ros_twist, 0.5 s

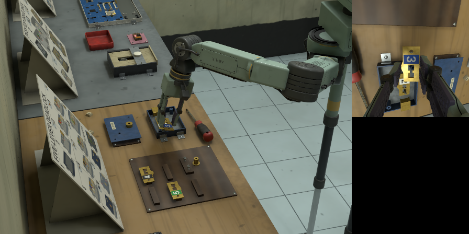R 738 26 68, 26 3 -97, 96 9 26, 33. Base. Camera 982 1520 1063, -15 -82 -55, -98 18 -1

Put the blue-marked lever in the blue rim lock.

twist: {linear: {x: 0.012, y: -0.139, z: -0.039}, angular: {x: -0.04, y: 0.48, z: -0.01}}
gripper: {position: 0.023}
cmd_vel: {linear: {x: 0.000, y: 0.000}, angular: {z: 0.000}}
